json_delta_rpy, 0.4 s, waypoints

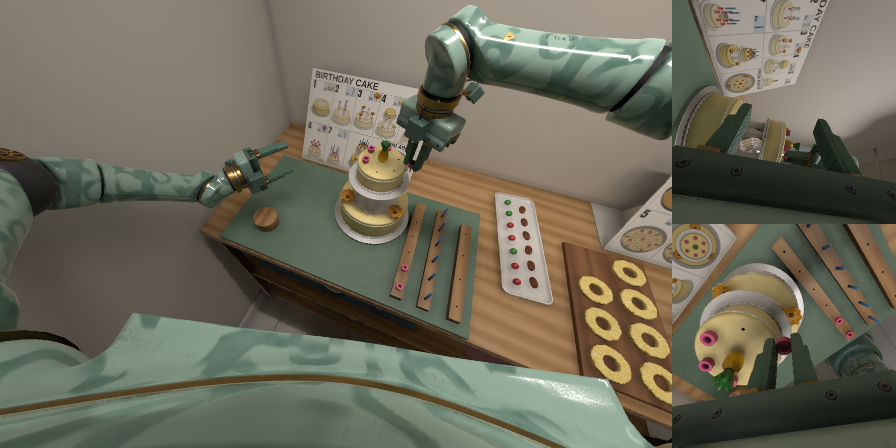R 514 -114 268, -1 1 -100, -71 -70 0, 17. L 569 205 195, 63 -78 1, 0 1 100, 72. Base. Camera 112 9 614, 53 7 -84, 12 -99 0

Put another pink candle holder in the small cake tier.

{"right": {"position": {"x": 48.4, "y": 22.5, "z": 6.3}, "rotation": {"roll": -0.1, "pitch": -0.3, "yaw": 0.0}, "grip": 0.13}, "left": {"position": {"x": 0.2, "y": 0.2, "z": -0.2}}, "base": {"forward": 0.1, "left": 0.1, "turn_left": 0.0}}
